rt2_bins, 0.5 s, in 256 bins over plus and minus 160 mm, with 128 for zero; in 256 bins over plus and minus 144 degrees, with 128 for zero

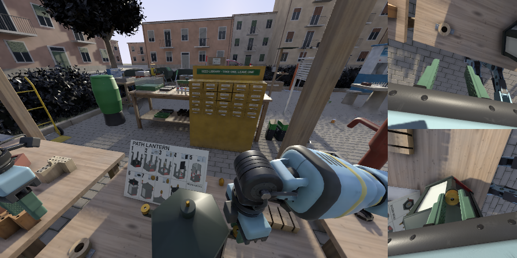R 380 -107 959, 0 0 -100, -98 -18 0, 25. L 357 391 1056, 1 0 -100, -10 -99 0, 50. Base. Camera 196 4 1360, 88 3 -47, 4 -100 0

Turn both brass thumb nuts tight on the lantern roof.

0 128 128 129 128 128 128 172 128 128 128 128 128 128 140 128 128 128
